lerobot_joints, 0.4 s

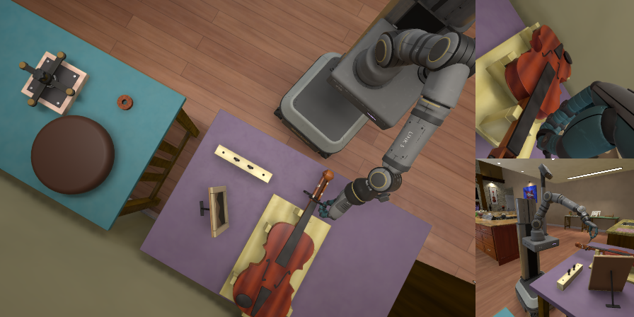R joints -50 21 -28 99 -35 29 42, 553 160 171, 13 -25 -96, 99 10 10, 1, tips 13 33 104, 18 45 105, 8 47 105. Torso joints 425. Base. Camera 679 -84 1108, -6 -5 -100, -67 74 0
{"j1.pos": -49.7, "j2.pos": 21.3, "j3.pos": -27.7, "j4.pos": 98.7, "j5.pos": -34.7, "j6.pos": 29.5, "j7.pos": 42.5, "grip.pos": 1, "thumb_x.pos": 13.0, "thumb_y.pos": 32.6, "thumb_z.pos": 104.0, "index_x.pos": 18.0, "index_y.pos": 45.3, "index_z.pos": 105.4, "middle_x.pos": 7.8, "middle_y.pos": 46.7, "middle_z.pos": 104.7, "t1.pos": 425.4, "forward.pos": 0.0, "left.pos": 0.0, "turn_left.pos": 0.0}

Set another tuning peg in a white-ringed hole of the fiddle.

{"j1.pos": -74.7, "j2.pos": 33.2, "j3.pos": -39.7, "j4.pos": 102.4, "j5.pos": -62.2, "j6.pos": 39.3, "j7.pos": 75.1, "grip.pos": 0, "thumb_x.pos": 19.1, "thumb_y.pos": 66.7, "thumb_z.pos": 83.9, "index_x.pos": 15.7, "index_y.pos": 20.5, "index_z.pos": 91.3, "middle_x.pos": 4.4, "middle_y.pos": 33.8, "middle_z.pos": 97.7, "t1.pos": 425.3, "forward.pos": 0.0, "left.pos": 0.2, "turn_left.pos": 0.0}
